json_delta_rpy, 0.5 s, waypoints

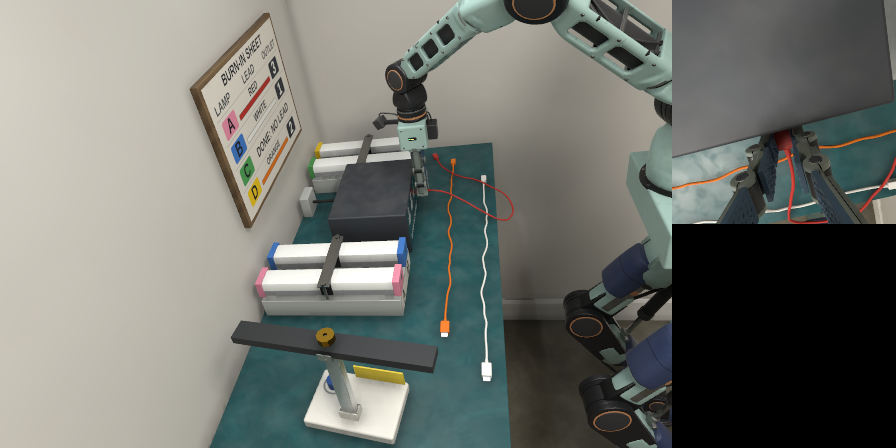R 529 -147 868, 0 0 -100, -2 -100 0, 16. Base. Camera 391 916 1566, 27 -77 -58, -96 -18 -21

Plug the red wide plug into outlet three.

{"arm": {"position": {"x": 7.1, "y": -0.2, "z": 0.0}, "rotation": {"roll": 0.2, "pitch": -0.4, "yaw": 0.1}, "grip": 0.00}, "base": {"forward": 0.4, "left": 0.0, "turn_left": 0.0}}
